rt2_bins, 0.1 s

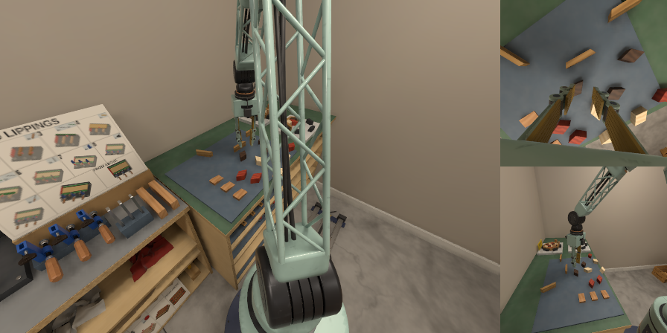R 525 -447 109, 1 -1 -100, -62 -78 0, 47. Base. Head -52 41. Camera 32 144 601, 47 -59 -66, -79 -62 0

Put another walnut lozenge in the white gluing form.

0 128 133 125 127 129 127 186 128 128 128 128 128
